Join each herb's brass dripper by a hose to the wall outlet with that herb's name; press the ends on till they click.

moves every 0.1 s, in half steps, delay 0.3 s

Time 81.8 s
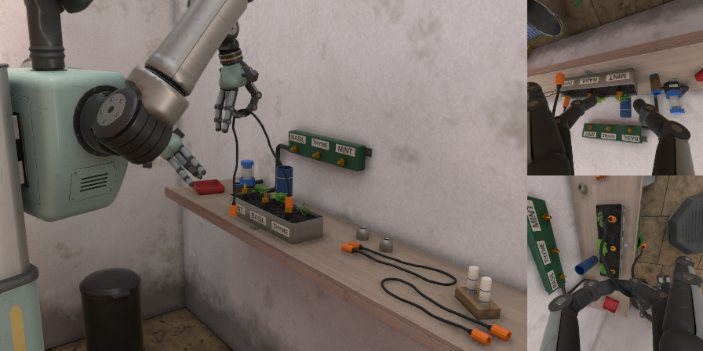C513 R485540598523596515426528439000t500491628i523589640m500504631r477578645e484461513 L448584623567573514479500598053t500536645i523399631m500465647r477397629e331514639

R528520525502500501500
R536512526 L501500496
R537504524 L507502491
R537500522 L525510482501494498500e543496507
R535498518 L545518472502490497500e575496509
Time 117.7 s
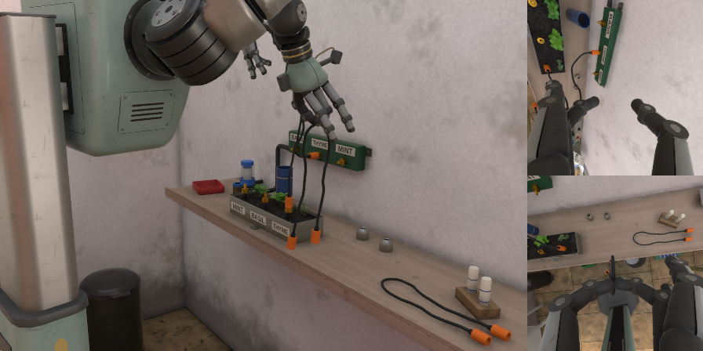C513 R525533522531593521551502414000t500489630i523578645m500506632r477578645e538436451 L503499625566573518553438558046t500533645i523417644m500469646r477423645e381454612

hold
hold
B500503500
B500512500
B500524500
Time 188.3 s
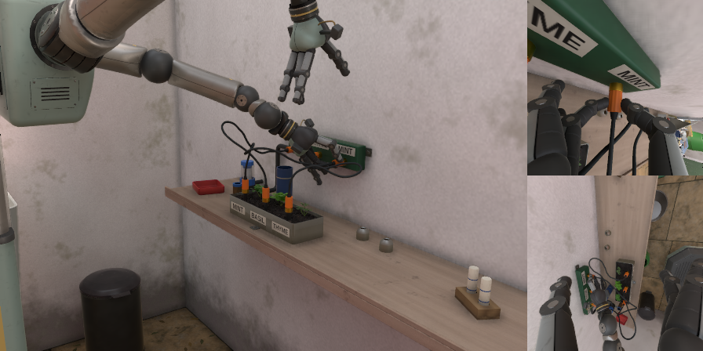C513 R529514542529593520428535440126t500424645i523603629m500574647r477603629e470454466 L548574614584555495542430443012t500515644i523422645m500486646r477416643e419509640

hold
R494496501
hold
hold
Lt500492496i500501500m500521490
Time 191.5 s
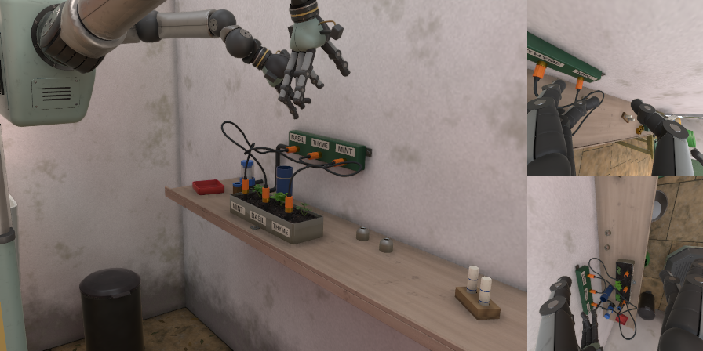C513 R529514542529593520428535440126t500424645i523603629m500574647r477603629e470454466 L530524609584554495542429443046t500533645i523423645m500469646r477416643e410481661

hold
hold
L496498502
hold
hold
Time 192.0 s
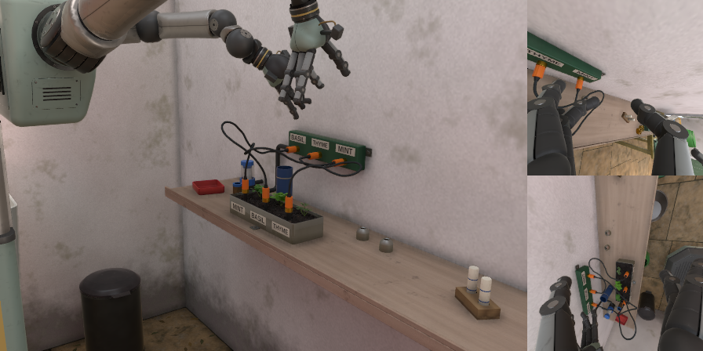C513 R529514542529593520428535440126t500424645i523603629m500574647r477603629e469454466 L530524609584554495542429443046t500533645i523423645m500469646r477416643e410481661

hold
hold
hold
hold
hold
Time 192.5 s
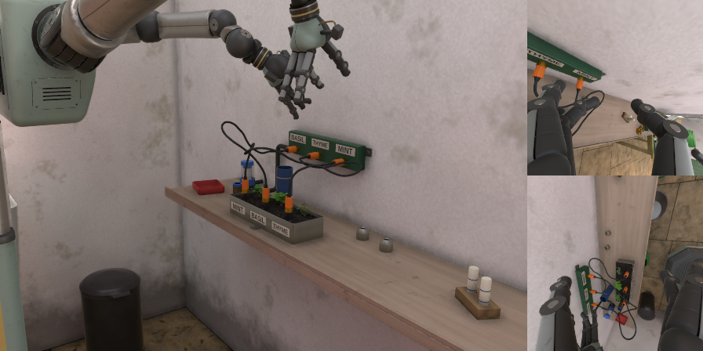C513 R529514542529593520428535440126t500424645i523603629m500574647r477603629e469454466 L530524609584554495542429443046t500533645i523423645m500469646r477416643e410481661

done
